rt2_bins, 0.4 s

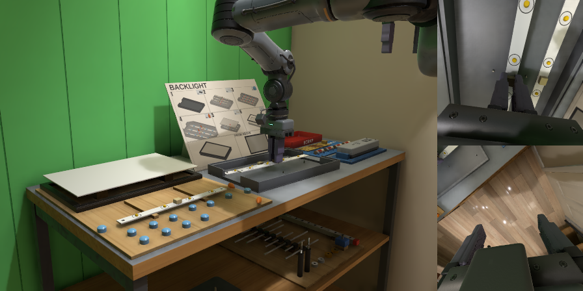R 319 -55 369, 0 0 -100, 0 -100 0, 94. L 503 215 44, 0 0 -100, 94 35 0, 13. Base. Camera -516 736 342, 93 -31 -22, -31 -95 0

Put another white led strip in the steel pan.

0 128 128 128 128 128 128 0 129 126 123 128 128 128 255 128 128 128
